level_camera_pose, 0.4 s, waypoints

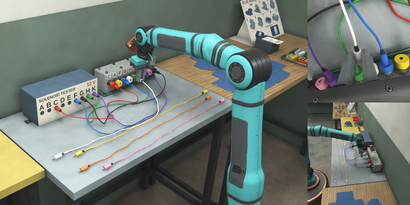R -12 780 1615, -10 99 14, -79 1 -61, 12. Camera 865, 3 49 87, 100 -6 0
R497695654490599514421501439012

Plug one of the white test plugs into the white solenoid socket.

R492700656488599512430500428000
